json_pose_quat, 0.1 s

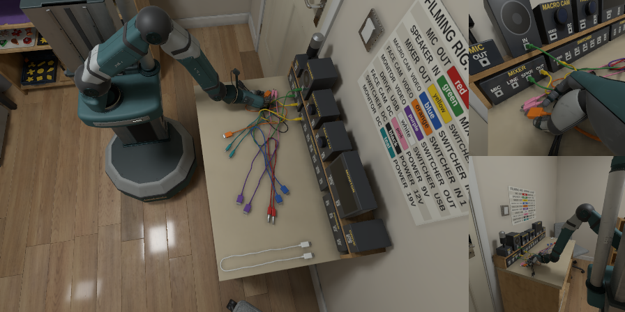R 81 640 13, -50 67 -55, 80 60 0, 14, tips 15 27 124, 15 67 125, 6 44 74. Base. Camera 730 355 996, -37 10 -92, 17 99 4
{"arm": {"position": [0.081, 0.640, 0.013], "rotation": [0.424, -0.393, -0.788, -0.213], "gripper": 0.014, "thumb": [0.015, 0.027, 0.124], "index": [0.015, 0.067, 0.125], "middle": [0.006, 0.044, 0.074]}, "base": [0.000, 0.000, 0.000]}

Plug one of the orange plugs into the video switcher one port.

{"arm": {"position": [0.080, 0.640, 0.013], "rotation": [0.425, -0.391, -0.788, -0.212], "thumb": [0.015, 0.026, 0.124], "middle": [0.006, 0.043, 0.075]}}
